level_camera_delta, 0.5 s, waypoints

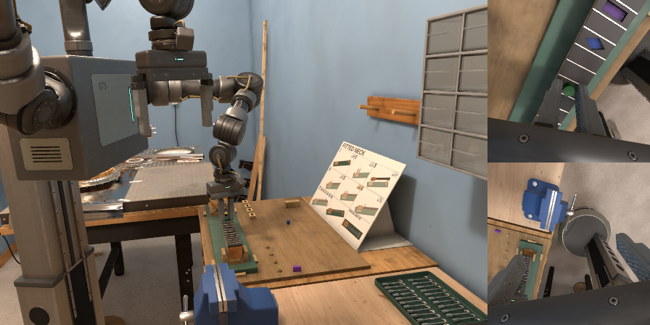R -118 74 617, 0 100 0, -78 0 -62, 110. L -74 437 1076, 0 100 0, -91 0 -42, 18. Base. Camera 1417, -1 23 97, 100 4 0

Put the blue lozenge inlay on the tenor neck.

R500500500 L503484502500500500504 B500500500
